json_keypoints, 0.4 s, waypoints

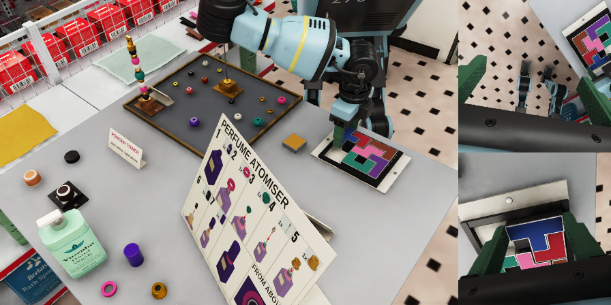R 454 -86 26, -1 0 -100, -79 62 1, 65. L 501 143 282, 1 0 -100, 1 -100 0, 110. Base. Camera 1149 -288 710, -68 -9 -73, -5 100 -7
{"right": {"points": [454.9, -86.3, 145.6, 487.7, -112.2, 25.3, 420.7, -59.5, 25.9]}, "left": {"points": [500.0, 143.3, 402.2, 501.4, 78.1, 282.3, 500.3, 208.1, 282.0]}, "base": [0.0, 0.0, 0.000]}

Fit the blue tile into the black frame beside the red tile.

{"right": {"points": [454.9, -87.2, 141.1, 492.1, -116.6, 20.8, 416.6, -57.0, 21.4]}, "left": {"points": [499.9, 143.3, 402.2, 501.3, 78.1, 282.3, 500.2, 208.1, 282.1]}, "base": [0.1, 0.2, 0.000]}
